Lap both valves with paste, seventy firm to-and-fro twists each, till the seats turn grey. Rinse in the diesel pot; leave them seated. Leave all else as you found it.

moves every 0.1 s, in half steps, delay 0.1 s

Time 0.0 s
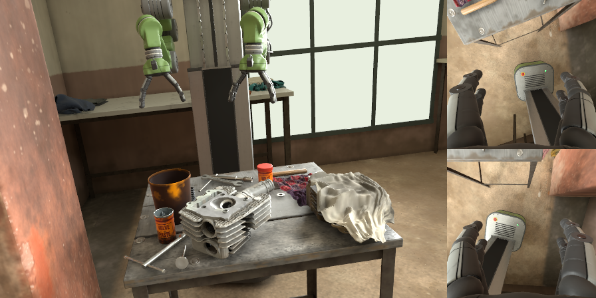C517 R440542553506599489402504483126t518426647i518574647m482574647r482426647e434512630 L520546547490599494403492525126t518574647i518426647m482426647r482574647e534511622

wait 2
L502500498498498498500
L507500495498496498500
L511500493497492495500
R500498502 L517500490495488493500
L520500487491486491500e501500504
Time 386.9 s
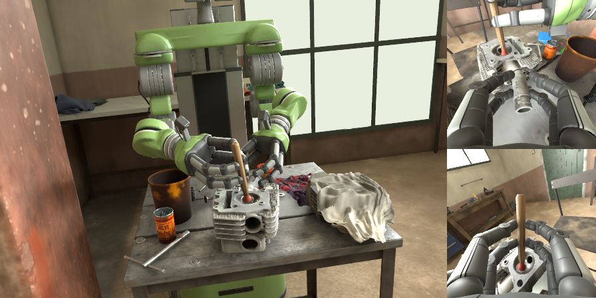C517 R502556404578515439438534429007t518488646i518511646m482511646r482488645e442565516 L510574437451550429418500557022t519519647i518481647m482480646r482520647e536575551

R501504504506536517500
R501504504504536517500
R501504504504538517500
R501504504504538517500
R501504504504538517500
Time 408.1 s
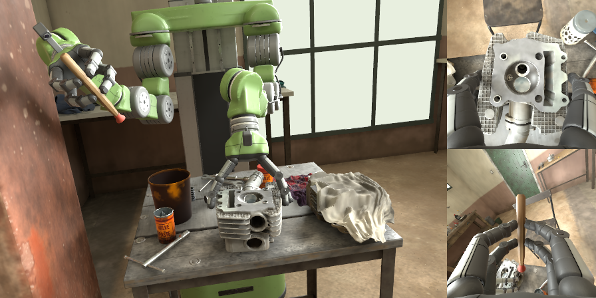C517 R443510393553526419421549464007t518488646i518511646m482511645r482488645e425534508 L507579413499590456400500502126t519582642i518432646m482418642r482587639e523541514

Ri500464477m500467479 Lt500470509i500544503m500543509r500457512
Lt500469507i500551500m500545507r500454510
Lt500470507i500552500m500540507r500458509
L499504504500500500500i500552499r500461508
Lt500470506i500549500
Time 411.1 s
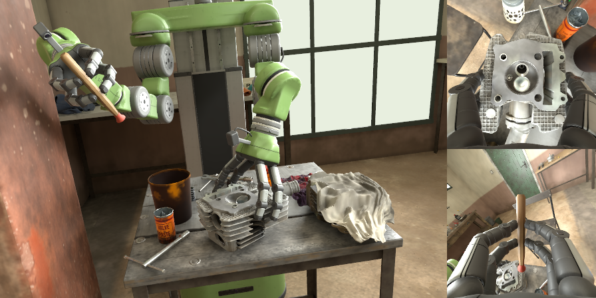C517 R443510393553526419421549464007t518488646i518511646m482511645r482488645e425534508 L504578412464590476443500582126t519577644i518434647m482429645r482578642e530535504

L500504502498518502500t500492503i500513503m500509503r500491504
Lt501500500i500499500m500500501r500500501
Lt500501500i500499500m500499501r500500501
Lt500501500i500499500m500500501r500499501
Lt500501500i500499501m500501502r500499502
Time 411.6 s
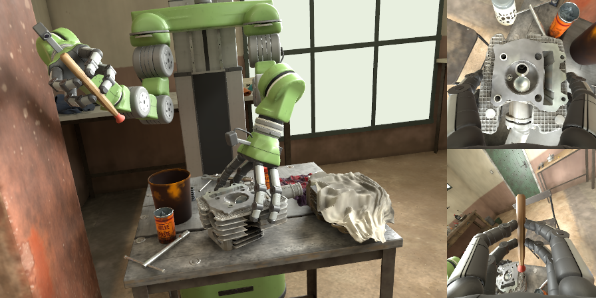C517 R443510393553526419421549464007t518488646i518511646m482511645r482488645e425534508 L503579412461590479451500587126t519580643i518431647m482423644r482583640e531533502

L502502502500502500500t500503498i500494499m500498500r500502501
Lt500506495i500487494m500493497r500503499
Lt499509493i500484491m500489493r500504497
Lt499505497m500489493r500502498
L502500502t500501499m500495496r500501499
Lt500498501m500500499r500499500
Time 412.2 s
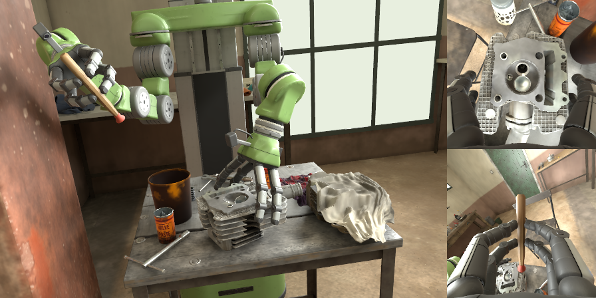C517 R443510393553526419421549464007t518488646i518511646m482511645r482488645e425534508 L503579412461590479452500588126t518589637i518416640m482413639r482589637e531533502

L503494505m500502501r500498501
L511474508
L519456511
L517466510
hold
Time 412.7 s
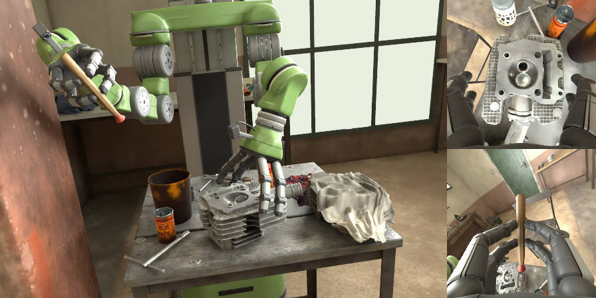C517 R443510393553526419421549464007t518488646i518511646m482511645r482488645e425534508 L505574413461590479452500588126t519587638i518413638m482413638r482588638e532531502

hold
hold
R502494502 L500494502
R502480502e500482498 L500480502e501484496
R502464502e500468498 L502464502e501470496
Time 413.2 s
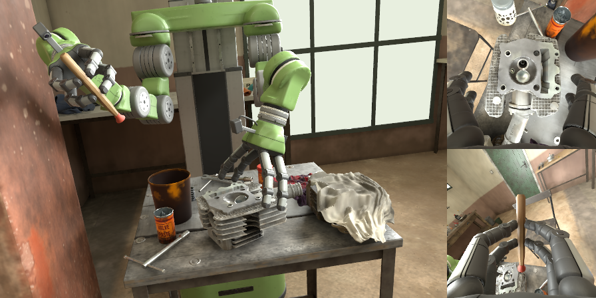C517 R443509393553526419421550464007t518488646i518511646m482511645r482488645e425534508 L506573413461590479452500588126t519587638i518413638m482413638r482587638e533530503

R501454504e501460496 L501454504e501460496
R501458504e501462496 L501458504e500460498
R502468502e500466500 L500468502e500466498
R502484502e500482500 Le500480498
R502496502e500494502
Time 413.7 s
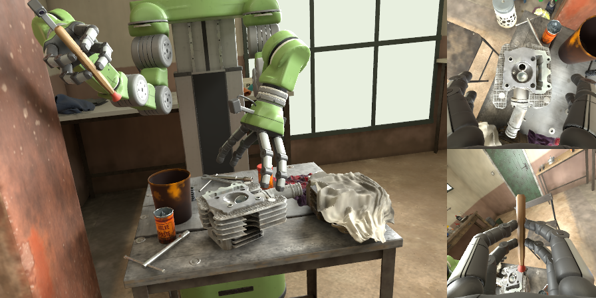C517 R443499393553526419421549464007t518488646i518511646m482511645r482488645e425524508 L506562413461590479452500588126t519587638i518413638m482413638r482587638e533521502

Re500498500 L502500502
hold
hold
hold
Lt500498502i500502502m500502502r500498502
Lt500494504i500506504m500506504r500493504
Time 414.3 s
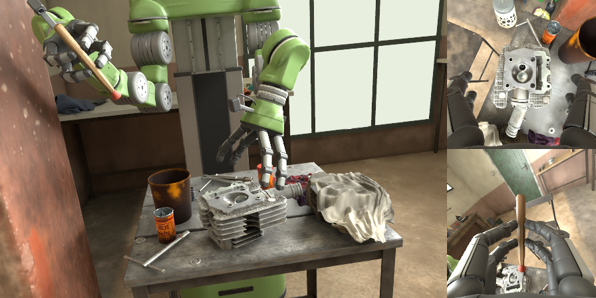C517 R443499393553526419421549464007t518488646i518511646m482511645r482488645e425524508 L506562413461590479452500588126t519587638i518413638m482413638r482587638e533520503

Lt500490507i500510507m500511507r500489507
Lt500489507i500511507m500511507r500488507
Lm500508505
hold
hold
